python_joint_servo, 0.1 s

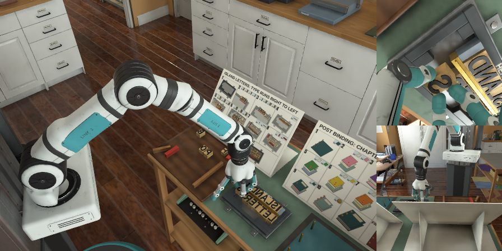R joints 4 49 90 -10 38 72, 658 -65 67, 4 -11 -99, 37 -92 11, 24, tips 0 -20 147, 105 -34 135, 11 16 147, -12 16 147, -107 -34 135. Torso joints 727. Base. Camera 288 -684 1057, 21 70 -68, 94 -33 -5
arm.servo_j([0.066, 0.851, 1.574, -0.166, 0.670, 1.255])
arm.gripper.move(0.024)
arm.move_thumb(0.000, -0.020, 0.147)
arm.move_index(0.105, -0.034, 0.135)
arm.move_middle(0.011, 0.016, 0.147)
arm.move_ring(-0.012, 0.016, 0.147)
arm.move_little(-0.107, -0.034, 0.135)
torso.move(0.727)
base.move(0.000, 0.000, 0.000)

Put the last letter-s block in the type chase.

arm.servo_j([0.046, 0.876, 1.580, -0.239, 0.635, 1.345])
arm.gripper.move(0.020)
arm.move_thumb(0.000, -0.018, 0.145)
arm.move_index(0.104, -0.034, 0.136)
arm.move_middle(0.011, 0.014, 0.146)
arm.move_ring(-0.012, 0.014, 0.146)
arm.move_little(-0.106, -0.034, 0.135)
